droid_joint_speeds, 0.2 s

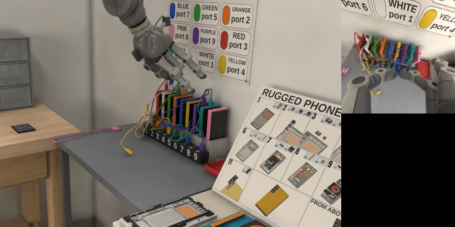R joints 35 34 22 117 61 -14 22, 674 -189 247, 57 -19 -80, -20 -98 9, 4, tips 0 -15 158, 30 94 177, 0 12 160, -30 94 177. Torso joints 914. Base. Camera -263 -810 473, 80 53 -29, 56 -83 4

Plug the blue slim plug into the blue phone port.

[0.54, 0.37, 0.82, 0.03, -0.72, -0.97, 1.05, 1.00, 0.000, -0.010, 0.005, 0.000, -0.003, -0.005, 0.000, 0.015, 0.010, 0.000, -0.001, -0.006, 0.000, 0.000, 0.000, 0.00]
